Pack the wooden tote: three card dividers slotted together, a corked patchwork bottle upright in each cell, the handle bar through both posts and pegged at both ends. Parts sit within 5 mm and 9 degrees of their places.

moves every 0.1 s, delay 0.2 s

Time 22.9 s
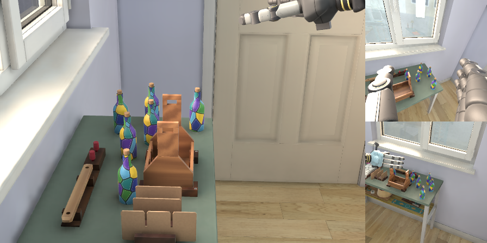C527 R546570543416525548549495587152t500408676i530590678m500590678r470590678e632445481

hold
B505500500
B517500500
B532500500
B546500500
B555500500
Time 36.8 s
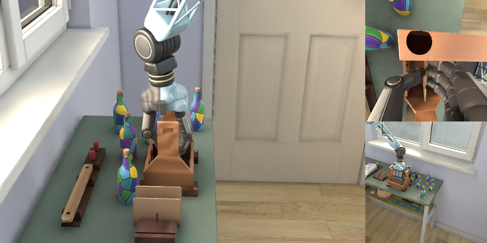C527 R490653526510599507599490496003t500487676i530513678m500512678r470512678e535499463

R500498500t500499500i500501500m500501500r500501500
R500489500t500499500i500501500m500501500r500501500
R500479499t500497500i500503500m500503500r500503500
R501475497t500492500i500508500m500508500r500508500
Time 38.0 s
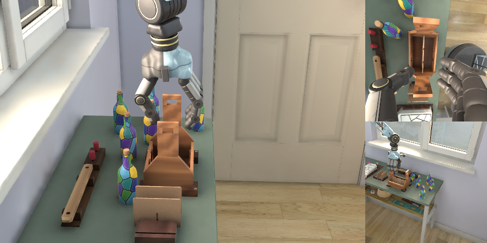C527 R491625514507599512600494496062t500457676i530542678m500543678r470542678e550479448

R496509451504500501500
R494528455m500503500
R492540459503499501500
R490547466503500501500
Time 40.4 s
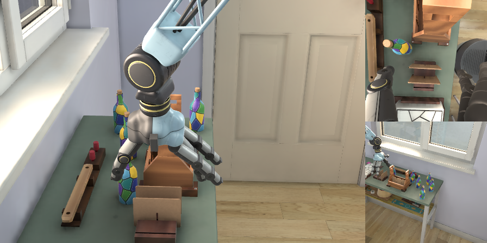C527 R485644477502597524600499497152t500408676i530624657m500590679r470623658e551494416

R499505501t500510499m500490499
R500505500t500508499m500490499
R500505500t500507499m500490499
R500505500t500506500m500496500
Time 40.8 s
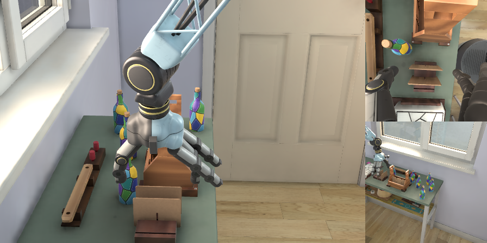C527 R485646478502597524600499497134t500420676i530625657m500577679r470624657e549495416

R500506500t500506500m500496500
R500506500t500501501i500498502m500490501r500498502
R500506501t500497500i500501500m500498500r500501500
R500506501t500500499
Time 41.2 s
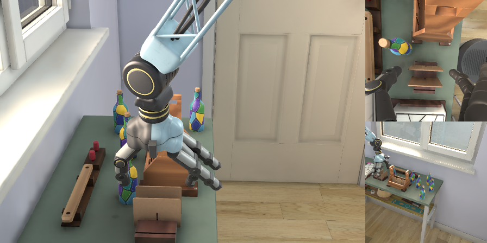C527 R485648478502597524600499497118t500427676i530625657m500569678r470624657e549497416

R500506501t500502500m500501500
R500505500t500505500m500502500
R500504500
R500503500
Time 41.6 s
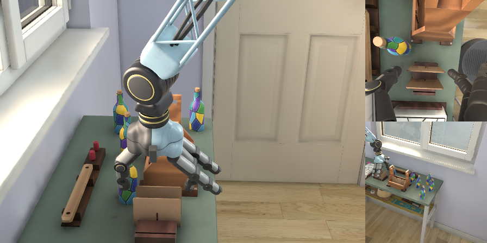C527 R485651478502597524600499497115t500427676i530625657m500566678r470624657e547498416

R500503500m500498500
R501503500t500504500m500496500
R501503500t500504500m500496500
Rt500504500m500496500
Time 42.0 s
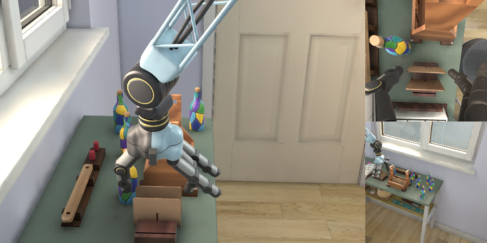C527 R484652478502597524600499497113t500431676i530624657m500566678r470624658e547499417

Rt500503500m500495500
Rt500503500
Rt500503500m500495500
Rt500503500m500495500
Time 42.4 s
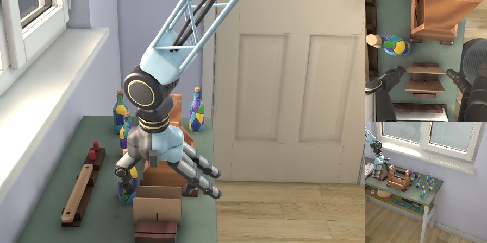C527 R485653478502597524600499497104t500434676i530624657m500561678r470624658e546500417

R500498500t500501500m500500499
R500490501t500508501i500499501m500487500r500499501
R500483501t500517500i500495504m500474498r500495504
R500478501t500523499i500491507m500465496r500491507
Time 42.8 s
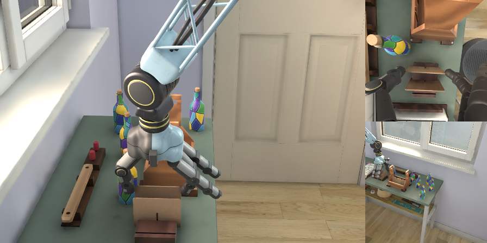C527 R485653478502597524600499497099t500436676i530624657m500558678r470624658e547500417

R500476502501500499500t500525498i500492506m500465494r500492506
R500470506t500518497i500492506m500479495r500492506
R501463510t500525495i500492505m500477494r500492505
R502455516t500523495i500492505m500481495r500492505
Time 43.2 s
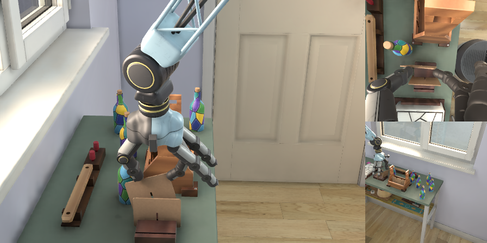C527 R485644478502597524600498497043t500458675i530616664m500524674r470615664e550495416

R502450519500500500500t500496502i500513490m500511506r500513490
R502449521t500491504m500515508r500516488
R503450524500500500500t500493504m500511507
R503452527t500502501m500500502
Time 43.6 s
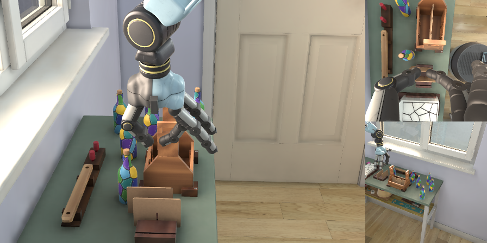C527 R485625485502597524600499498020t500472673i530617663m500515674r470617664e556484418

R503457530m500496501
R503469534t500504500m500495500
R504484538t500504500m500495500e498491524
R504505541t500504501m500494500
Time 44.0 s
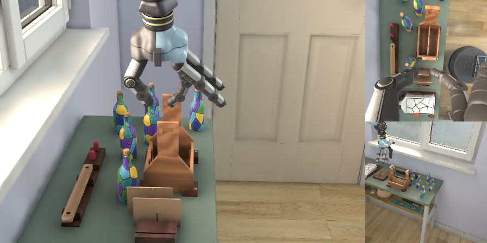C527 R487606496501597524600499498026t500470675i530624657m500519678r470625657e563474424

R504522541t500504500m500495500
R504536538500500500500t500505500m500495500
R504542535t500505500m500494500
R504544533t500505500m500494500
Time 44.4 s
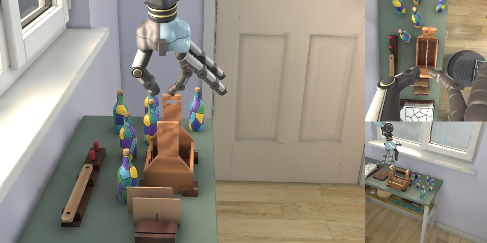C527 R488609513502597524600499497015t500474676i530624657m500513678r470625657e559473434

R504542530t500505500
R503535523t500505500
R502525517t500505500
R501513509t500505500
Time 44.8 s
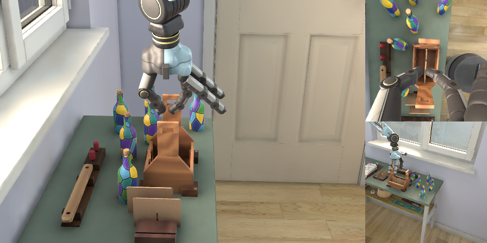C527 R490627526502597524600498498004t500480676i530624657m500507678r470625657e548482445

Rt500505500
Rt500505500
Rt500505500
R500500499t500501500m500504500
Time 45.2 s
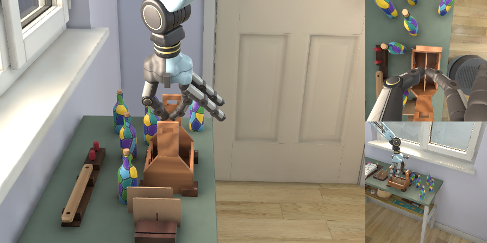C527 R490632529502597524600499498000t500485676i530624657m500507678r470625657e545486449

R500498497t500496499m500507499
R500496495t500493499m500510499
R499494493t500490500m500511500
R498492492t500488500m500512500
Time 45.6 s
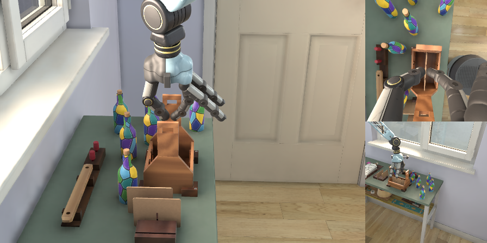C527 R490631528502597524600499498003t500485676i530624657m500512678r470625657e545486448

R498490489t500488500m500512500
R498488487t500488500m500512500
R497486485t500488500m500512500
R496486484t500488500m500511500
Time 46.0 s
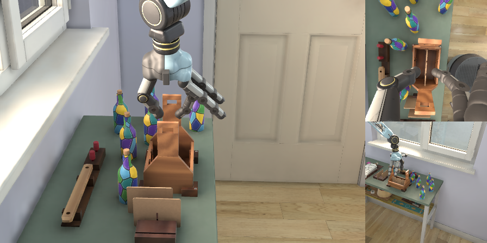C527 R490628524502597524600499498030t500473676i530624657m500526678r470625657e547484445

R497486482t500488500m500511500
R497486482t500488500m500511500
R496486482t500487500m500512500
R496488481t500487500m500512500
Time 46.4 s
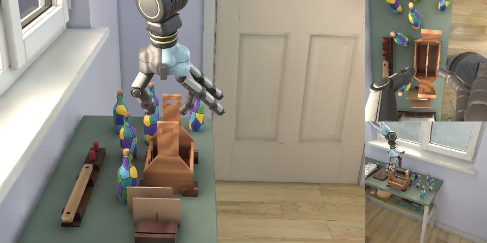C527 R488622518502597524600499498057t500459676i530624657m500540678r470625657e550481440

R496489480t500487500m500512500
R496490479t500488500m500511500
R496492479t500488500m500511500
R496495479t500488500m500511500
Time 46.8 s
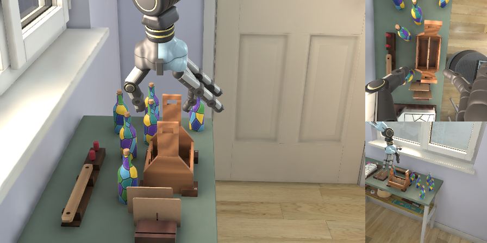C527 R487617510502597524600499498086t500444676i530624657m500554678r470625657e554479434

R496498478
R496501479
R495505479
R496509481
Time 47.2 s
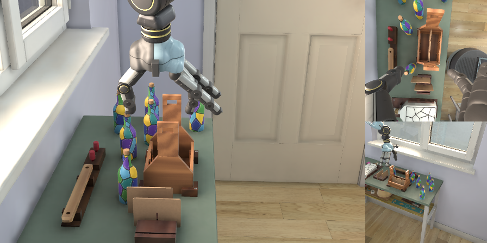C527 R485616501502597524600499498110t500432676i530624657m500566678r470625657e557478429

R496513482
R497515483
R497517484
R497518485
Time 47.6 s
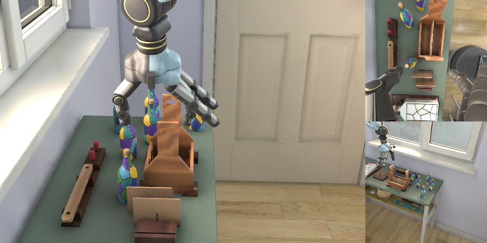C527 R483620493502597524600499498112t500431676i530624657m500566678r470625657e557481424

R497519486
R497518487e494509497
R497519488
R497520489
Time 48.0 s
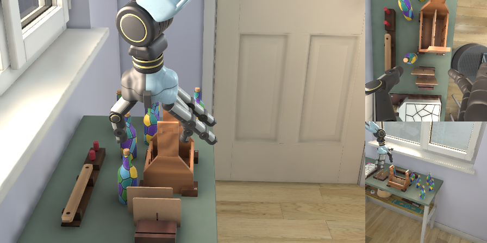C527 R482627487502597524600499497112t500431676i530624657m500566678r470625657e554486420

R498520489
R498520489
R499519490
R498517492
